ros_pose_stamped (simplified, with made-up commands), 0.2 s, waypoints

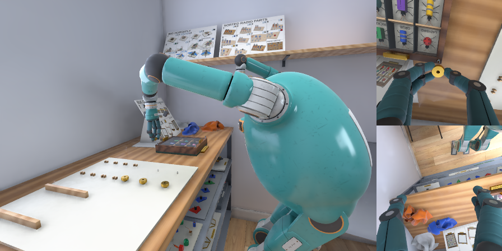R 291 -358 245, 0 0 -100, 0 100 0, 126, tips 0 -75 146, 12 74 147, -12 74 147. L 585 125 80, -3 -2 -100, -29 96 -1, 16, tips 0 17 145, 12 -17 147, -12 -16 146. Base. Camera -43 822 299, 51 -84 -17, -86 -52 -3
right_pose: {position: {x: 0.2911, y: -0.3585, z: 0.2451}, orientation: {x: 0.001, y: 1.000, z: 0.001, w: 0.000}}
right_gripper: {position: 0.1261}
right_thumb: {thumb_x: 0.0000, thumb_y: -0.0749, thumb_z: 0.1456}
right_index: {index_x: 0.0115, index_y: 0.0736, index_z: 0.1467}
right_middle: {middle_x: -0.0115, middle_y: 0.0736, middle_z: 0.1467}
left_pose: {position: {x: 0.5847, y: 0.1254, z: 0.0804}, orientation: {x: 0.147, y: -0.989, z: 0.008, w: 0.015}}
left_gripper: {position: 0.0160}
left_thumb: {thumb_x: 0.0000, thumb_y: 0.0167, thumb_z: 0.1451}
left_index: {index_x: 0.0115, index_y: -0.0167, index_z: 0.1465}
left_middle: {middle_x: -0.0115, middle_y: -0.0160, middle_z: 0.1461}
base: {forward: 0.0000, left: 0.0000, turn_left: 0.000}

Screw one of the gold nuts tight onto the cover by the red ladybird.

right_pose: {position: {x: 0.2911, y: -0.3583, z: 0.2454}, orientation: {x: 0.001, y: 1.000, z: 0.001, w: 0.000}}
left_pose: {position: {x: 0.5798, y: 0.1240, z: 0.0783}, orientation: {x: 0.147, y: -0.989, z: 0.009, w: 0.015}}
left_gripper: {position: 0.0013}
left_thumb: {thumb_x: 0.0000, thumb_y: 0.0037, thumb_z: 0.1390}
left_index: {index_x: 0.0115, index_y: -0.0059, index_z: 0.1422}
left_middle: {middle_x: -0.0115, middle_y: -0.0058, middle_z: 0.1421}
base: {forward: 0.0003, left: -0.0003, turn_left: 0.000}
